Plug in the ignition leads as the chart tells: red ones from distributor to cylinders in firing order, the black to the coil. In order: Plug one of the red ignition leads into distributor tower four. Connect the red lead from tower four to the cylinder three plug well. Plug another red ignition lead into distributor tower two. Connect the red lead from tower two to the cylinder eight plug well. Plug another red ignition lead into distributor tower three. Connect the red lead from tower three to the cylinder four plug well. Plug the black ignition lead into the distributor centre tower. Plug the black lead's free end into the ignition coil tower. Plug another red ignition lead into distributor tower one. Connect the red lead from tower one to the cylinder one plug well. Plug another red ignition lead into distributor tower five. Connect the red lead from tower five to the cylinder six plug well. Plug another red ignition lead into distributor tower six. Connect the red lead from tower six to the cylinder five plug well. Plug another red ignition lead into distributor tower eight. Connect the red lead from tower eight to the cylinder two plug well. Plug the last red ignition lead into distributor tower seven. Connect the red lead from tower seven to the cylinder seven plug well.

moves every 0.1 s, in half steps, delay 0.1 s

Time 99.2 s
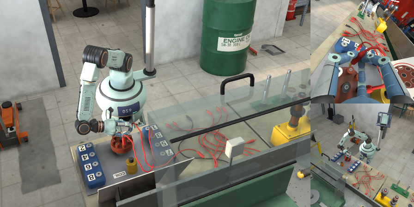C537 R461779565591531529530500405008t500480647i502505641m491503643e423687590

hold
hold
hold
hold
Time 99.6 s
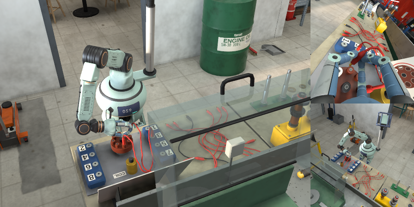C537 R461779564591531529530500405008t500480647i502505641m491503643e423687590

hold
R500504496t499530481i499481493m508487493
R498510492t499527484i501483495m506489494
R497514488t499525487i503485497m504490496
R497516488t499523488i503486497m502491497
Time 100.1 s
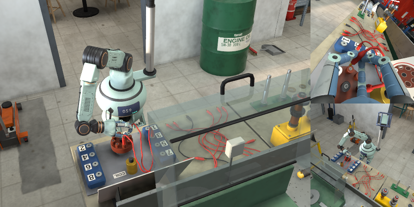C537 R461780564591531529530500405008t500480647i502506641m491504643e423688590

R502516492t499521489i504486498
R504516492i504487498m501492497
R506516492t500520490i504488498m500493498
R506514494i504489498m499494498
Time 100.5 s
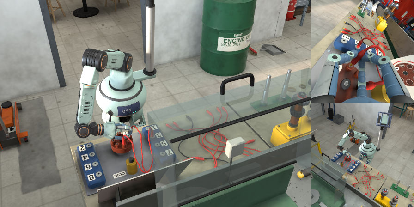C537 R461783562591531528530500405008t500479647i503505641m491503644e422691588

R502510496m498494499
R496506498t500520491i503490499
R490504500m497494499
R484504503
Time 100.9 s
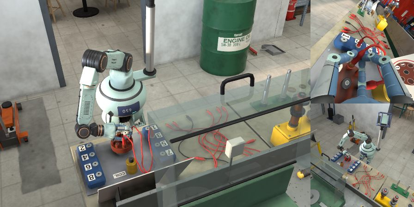C537 R460784562591531528529500404008t500479647i504505642m492504644e422691588

R482504505
R484506503
R492508500
R498510500
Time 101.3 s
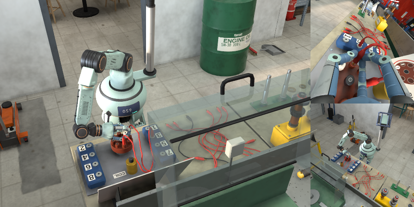C537 R458784563591530529530500405009t500479647i506505643m492505644e420692588

R500512498
R500514498t500519491i499490497m497493499
R502514498t500516493i492495495m507495495
R502512498
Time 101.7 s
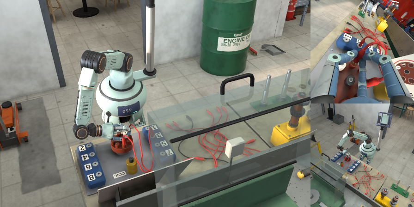C537 R458785563591530529530500405010t500479647i508505643m493505643e420693587

R502512498
hold
hold
R496508498
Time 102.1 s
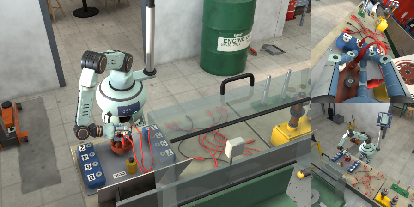C537 R459785563591530529530501405009t500480647i508507643m495506642e421693587

R494508498i491492494
hold
hold
hold
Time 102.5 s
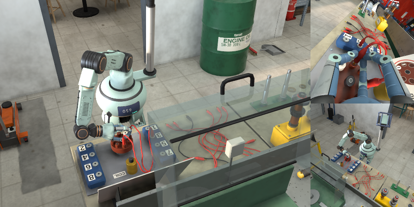C537 R459785563591530529530500405009t500480647i508507643m495506642e420693587

Rm504494496
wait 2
R496512496
R494514496
R494514494
R494516494
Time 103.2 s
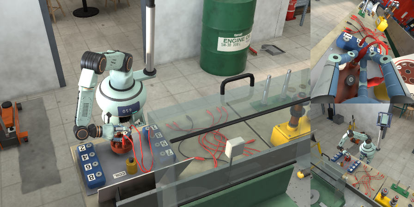C537 R458786563591530529530501405009t500480647i508507644m496506642e420694587

hold
R500506500
R500506504
R496506504
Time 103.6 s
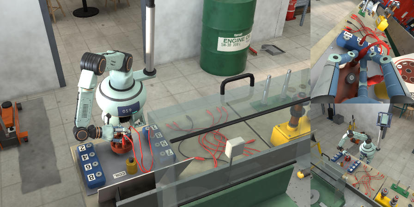C537 R458787563591530529530500405009t500481647i508507643m495507642e420695586

R494506500
R494504498
R498504498
hold
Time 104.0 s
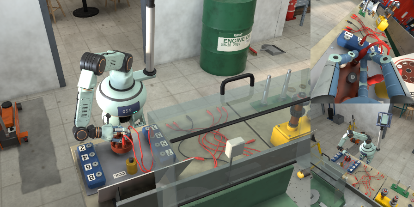C537 R457787563591530529530500405009t500481647i508508644m495507642e419695587

hold
R500504500
hold
hold
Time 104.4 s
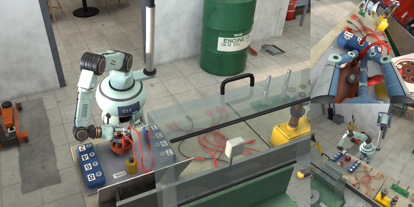C537 R457787563591530529530500405009t500481647i508508644m495507642e420695587

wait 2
R498506500
R498506498
hold
R500506500
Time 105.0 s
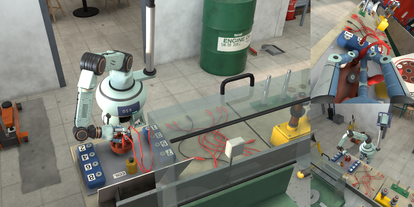C537 R457787563591531529530500405009t500481647i508508644m495507642e419695587

R502504502
R500504502
R496504502
R494504500
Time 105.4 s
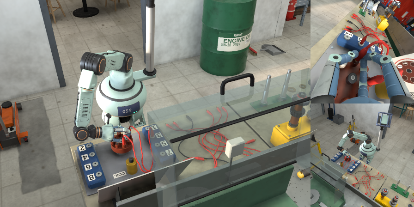C537 R458788563591531529530500405010t500481647i508508644m495507642e420694587

R494504498
R496504498
R498504498
R500504498
hold
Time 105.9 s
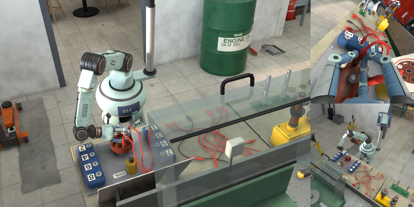C537 R457788563591531529530500405010t500481647i508508644m496507642e419695587

hold
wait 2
Rt500507497i495496497m502496498
R498502498t500499500i499500500m501500500
R498502498500500502500t500498500i502501500m498501500
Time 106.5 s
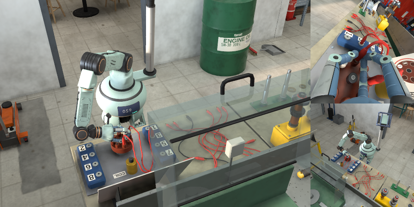C537 R457788563591531529530500405010t500481647i508508644m495507642e420694587

Rt500496500i504502500m496502500
R498502500498500504500t500495499i507503500m490504501
R498500500496500508500i508503502m484505504
R498498500495500516500t500499500i508502502m481506505
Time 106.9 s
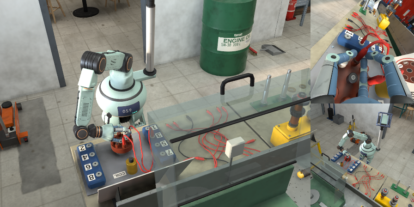C537 R458788563590534528530500405018t500476647i513511644m494508642e420693587

R500498498493500522500i506501502m480506505
R500496498491500528500m482505504
R500496500490500535500m485505503
R502496502490500537500m489504502
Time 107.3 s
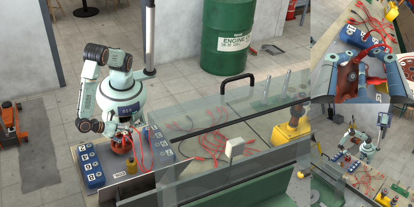C537 R458787564582552526530500405033t500476647i520512646m476512646e424685592

R504494502490500535500i501500500m492504502
R506494502488500535500m495503502
R504494502488500537500m500502501
R506496502490500537500m504500500
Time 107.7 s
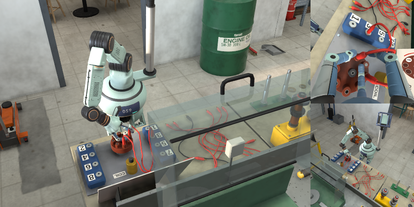C537 R458787564565574520530500405039t500476647i520512646m469515648e431673600

R506496502490500535500m508498499
R506496504488500537500m509497499
R506496504488498537500m507497499
R508496504490498537500i501500501m504498499
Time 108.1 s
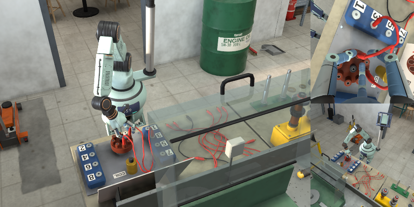C537 R458786564542590513530500405034t500476647i520512646m476514648e440664609

R508498504490500537500i502500501
R508500504490500535500
R508500504490500533500
R506500504491500528500i503500501
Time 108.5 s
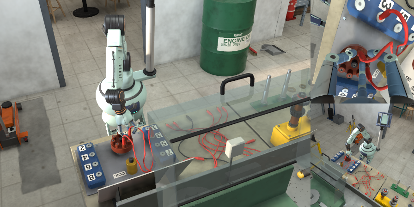C537 R459786565518598505530500405032t500476647i520512647m479512647e447659617

R506500502493500522500
R504502502495500518500
R502502502497500512500i503500500
R502500502498500506500
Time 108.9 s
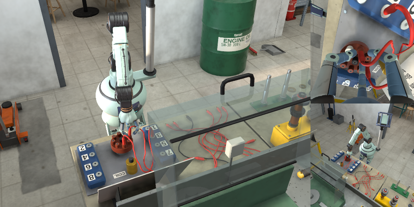C537 R460786565502600500530499405032t500476647i520512647m479512647e451657620

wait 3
Ri501499500
hold
hold
R498502500t500506500i491494500m505497500
R498502498
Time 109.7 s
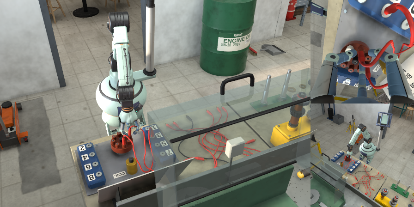C537 R460786565501600500530500404033t500476647i522512647m479512647e452657621

R498500498i495497500m505497500
Rt500503499i495497499m505497499
Rt500504498i495497498m504498498
Rt500513494i485491491m514492492
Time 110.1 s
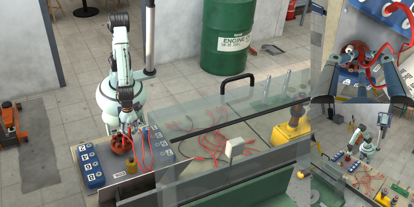C537 R459786565500600500530500404020t500481647i515509647m484509647e452657620

Rt500521489i476486483m523487484
Rt500526485i471483476m527484478
Rt500523487i475485480m522487483
Rt500517491i482488487m516490490
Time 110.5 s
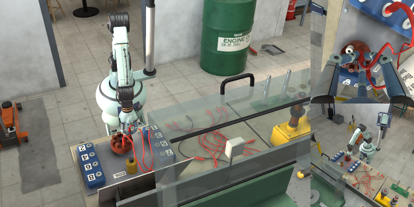C537 R459787565500600500530500405009t500484646i509506644m491506643e452657620

Rm515491490
Ri483488488
Rt500516492m515491490
hold
R500500500500500498500i483489489m514491491
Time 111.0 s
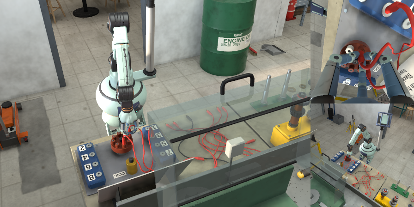C537 R459786565500600500530500405009t500484646i509507645m491506644e452657620

R494500500502500490500
R490500500501500482500i484489489
R494504500499500486500
R498510500i483489488
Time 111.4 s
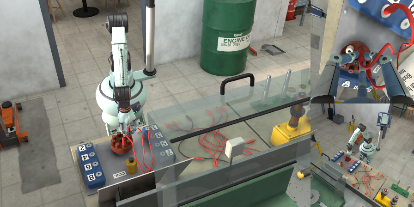C537 R459786565508600500530498404009t500484646i509507645m491506644e450657620

R500516500
R500520500500500500500t500518491i481488486m516490489
R500524500t500520489i478486484m519488487
R500530500t500522488i477485482m520487485
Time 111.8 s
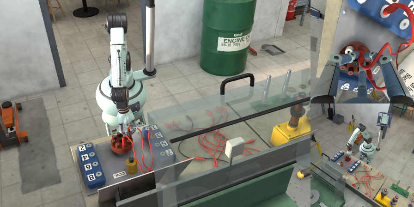C537 R458788565510599500530497405009t500484646i509506644m491506643e449657619

R500532500t500523487i476485481m521487484
R500532500t500523487i474483480m522486483
Rt500524486i473483478m523485482
Rt500525485i471481476m524483480
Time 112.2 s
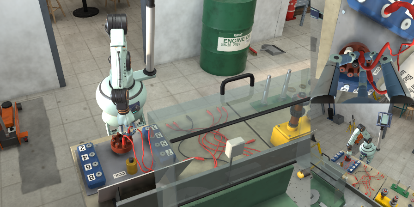C537 R458789565510599500529497404008t500485645i509507644m493507642e449658618

Rt500526484i471481475m525483479
Ri470481474
Rt500527484i470480474m525482478
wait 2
R502516500500500510500t500524486i473482477m523484481
R502508500501500520500t500512494i487490490m510491493
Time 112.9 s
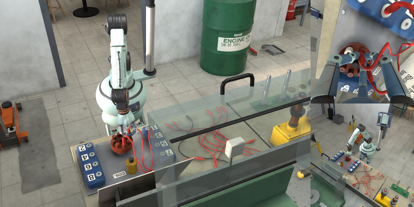C537 R458789565509600500529497404008t500485645i509507644m493507642e449658618

R502506500501498516500t500497500i505501500m493501502
R500504500t500491502i512505503m487505504
R498504500498500502500t500491501i514506503m486506504
R500502500t500492501i513505503
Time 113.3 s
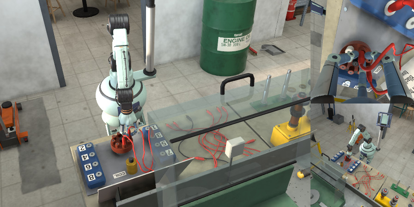C537 R458789565501600500530500405020t500480646i514510645m485509645e452658618

R502496502t500497501i510503502m496502502
R500486502t500501500m499500500
R500466500
R500442500t500501500
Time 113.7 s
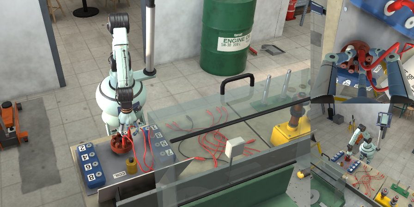C537 R458787565500600500530500405036t500475647i525514647m479512647e452658619

R500412500i500499500
R504388500500496500500i499499500
R522384495502486500500i498499499
R542396490502472502500i497498499
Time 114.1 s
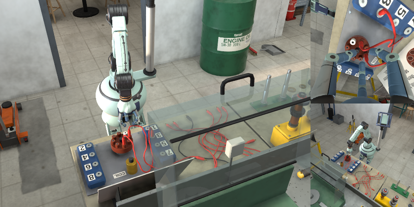C537 R459766565500600499532499405035t500476647i525514648m479512646e450651632

R565434485502456502500i497499499
R583472480500444500500i497499500
R587498478500440500500
R587506478502438500500
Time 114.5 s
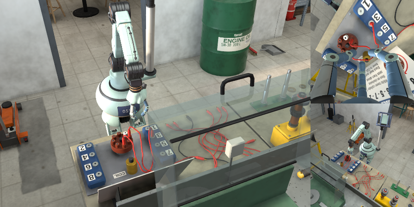C537 R475754561500600499563500423033t500476647i522512647m479512646e452650636

R587508480502440500500
R587508480500440498500
R587508480500438498500
R587506480500440498500
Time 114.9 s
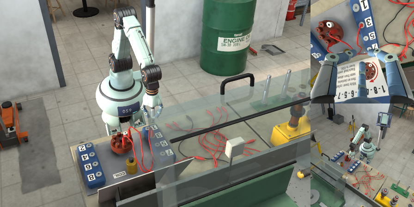C537 R494755557499600500591501459032t500476647i521512647m479512646e459654628

R587506480500440498500
R585508480500440500500
R583510480500440500500
R581514482500440498500
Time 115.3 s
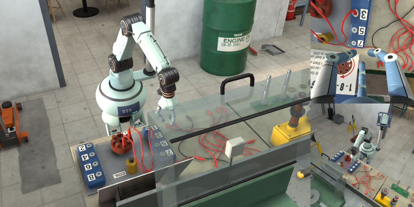C537 R513757553499600500600501505032t500476647i521512647m479512646e468660621

R575524482500440498500
R569536483500440500500
R561548485500440500500
R555560487500440498500
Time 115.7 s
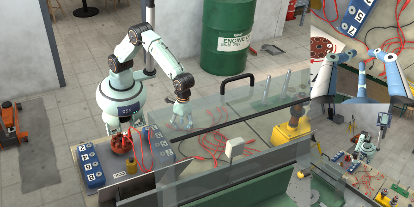C537 R529763549499600501587500550032t500476647i521512647m479512646e478670614

R552566490500440498500
R547570488498440500500
R547572488498440500500
R547570488500442498500
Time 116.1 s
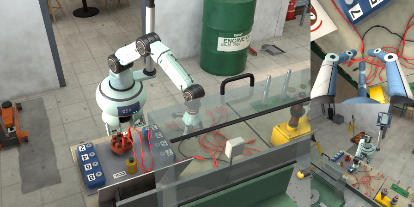C537 R540778546499600500555500583032t500476647i521512647m479512646e487681608

R544566490500444498500
R538556490500450500500
R530544493500462500500
R522532495500474498500
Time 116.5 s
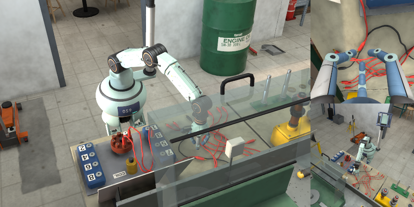C537 R550791544499600501518500598032t500476647i521512647m479512646e495694603

R512516497498486498500
hold
hold
R498500500
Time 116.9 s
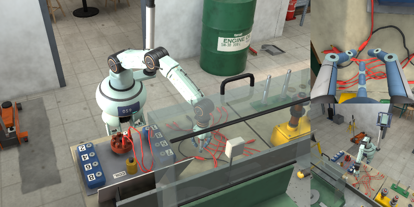C537 R552794543500600500509500600032t500476647i521512647m479512646e497698602

hold
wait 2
R502516502500504502500t500498500i502501500m499501500
R504532506500508502500
R504546510502512502500
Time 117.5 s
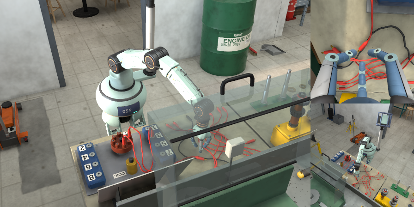C537 R552796543500600500511500599033t500476647i521512647m479512646e497699602

R504554510502516504500
R504556510500514504500
R504554508500510502500
R502546506500506502500
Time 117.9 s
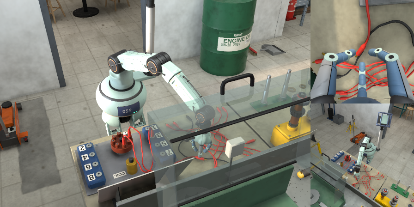C537 R553807546497600501521500598036t500474647i523513647m478513646e500706601

R500538502
R498528500500502500500
R498518500
R500510500
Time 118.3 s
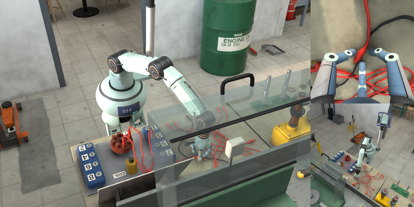C537 R553815546496600501524500597036t500474647i523513647m478513646e502711600

hold
Rm499501501
hold
Rt500505500i495497500m502498501
hold
Rt500505500i495497500m503498501
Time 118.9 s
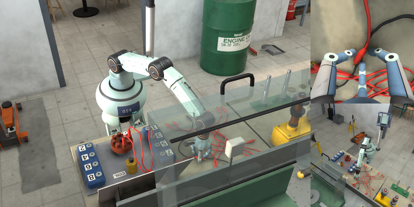C537 R553816546497600501524500597034t500475647i522513647m479513646e502711600

Rt500505500i495497500m503498501
Rt500500499i495497500m503498501
Rt500499500i495497500m504498501
Ri494497500m504497500
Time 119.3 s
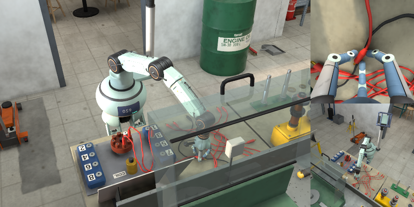C537 R553816546497600501524500597025t500479647i516509647m481511647e502711600

Ri494497499m505497500
Ri494497499m505497500
Ri494496499
Ri499499500m505497500
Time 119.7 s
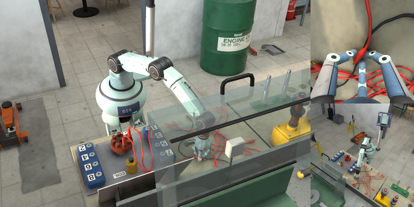C537 R553816546497600501524500597020t500477647i510506647m484509647e502711600

Rm505497500
Rm505497500
Rm505497499
Rm505497499
